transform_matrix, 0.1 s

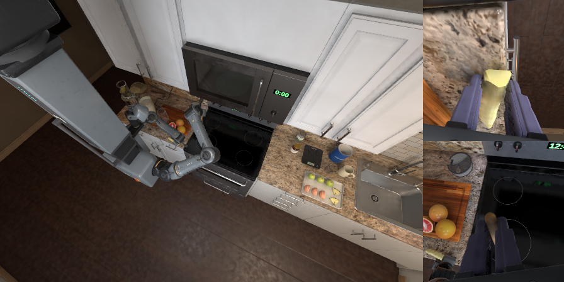R 551 -226 486, 58 21 -79, 34 -94 0, 11. L 420 29 18, 11 42 -90, -97 26 0, 30. Base. Camera -171 -707 1525, 44 25 -86, 44 -90 -3
right matrix: 0.741 0.340 0.579 0.551 0.267 -0.941 0.210 -0.226 0.616 -0.001 -0.788 0.486; gripper: 0.011
left matrix: -0.229 -0.967 0.112 0.420 -0.869 0.255 0.423 0.029 -0.438 0.000 -0.899 0.018; gripper: 0.030
base: 0.000 0.000 0.000

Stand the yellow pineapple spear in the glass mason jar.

right gripper: 0.000
left matrix: -0.229 -0.967 0.112 0.420 -0.869 0.255 0.424 0.031 -0.438 0.000 -0.899 0.024; gripper: 0.027
